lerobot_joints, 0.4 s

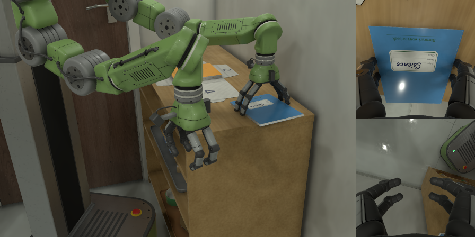R joints 20 0 59 54 117 152 -40, 511 -354 75, 0 0 -100, -73 68 0, 55, tips 18 -35 135, 18 35 135, -18 36 136, -18 -36 136. L joints -9 37 21 39 140 118 6, 644 110 6, 0 0 -100, 80 60 0, 126, tips 18 84 140, 18 -85 140, -18 -85 140, -18 84 140. Torso joints 652. Base. Camera 694 -1084 545, -25 86 -44, 97 25 -5
{"right_j1.pos": 20.0, "right_j2.pos": 0.2, "right_j3.pos": 59.5, "right_j4.pos": 54.4, "right_j5.pos": 116.7, "right_j6.pos": 151.7, "right_j7.pos": -40.4, "right_grip.pos": 43, "right_thumb_x.pos": 18.0, "right_thumb_y.pos": -35.2, "right_thumb_z.pos": 135.4, "right_index_x.pos": 18.4, "right_index_y.pos": 35.5, "right_index_z.pos": 135.4, "right_middle_x.pos": -18.4, "right_middle_y.pos": 35.6, "right_middle_z.pos": 135.7, "right_ring_x.pos": -18.4, "right_ring_y.pos": -35.6, "right_ring_z.pos": 135.5, "left_j1.pos": -8.9, "left_j2.pos": 36.5, "left_j3.pos": 20.7, "left_j4.pos": 39.0, "left_j5.pos": 139.9, "left_j6.pos": 118.2, "left_j7.pos": 6.0, "left_grip.pos": 100, "left_thumb_x.pos": 18.2, "left_thumb_y.pos": 83.8, "left_thumb_z.pos": 140.4, "left_index_x.pos": 18.4, "left_index_y.pos": -84.5, "left_index_z.pos": 140.3, "left_middle_x.pos": -18.4, "left_middle_y.pos": -84.7, "left_middle_z.pos": 139.6, "left_ring_x.pos": -18.4, "left_ring_y.pos": 83.6, "left_ring_z.pos": 140.4, "t1.pos": 651.9, "forward.pos": 0.0, "left.pos": 0.0, "turn_left.pos": 0.0}

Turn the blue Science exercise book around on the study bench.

{"right_j1.pos": 20.0, "right_j2.pos": 0.3, "right_j3.pos": 59.4, "right_j4.pos": 54.3, "right_j5.pos": 116.7, "right_j6.pos": 151.7, "right_j7.pos": -40.4, "right_grip.pos": 43, "right_thumb_x.pos": 18.0, "right_thumb_y.pos": -35.8, "right_thumb_z.pos": 136.2, "right_index_x.pos": 18.4, "right_index_y.pos": 35.2, "right_index_z.pos": 135.3, "right_middle_x.pos": -18.4, "right_middle_y.pos": 35.3, "right_middle_z.pos": 135.8, "right_ring_x.pos": -18.4, "right_ring_y.pos": -35.6, "right_ring_z.pos": 135.6, "left_j1.pos": -10.3, "left_j2.pos": 36.3, "left_j3.pos": 18.2, "left_j4.pos": 42.5, "left_j5.pos": 139.0, "left_j6.pos": 119.8, "left_j7.pos": 34.6, "left_grip.pos": 100, "left_thumb_x.pos": 18.3, "left_thumb_y.pos": 77.2, "left_thumb_z.pos": 143.3, "left_index_x.pos": 18.4, "left_index_y.pos": -75.7, "left_index_z.pos": 144.3, "left_middle_x.pos": -18.4, "left_middle_y.pos": -75.6, "left_middle_z.pos": 143.7, "left_ring_x.pos": -18.4, "left_ring_y.pos": 75.6, "left_ring_z.pos": 143.8, "t1.pos": 651.7, "forward.pos": 0.0, "left.pos": -0.1, "turn_left.pos": 0.0}
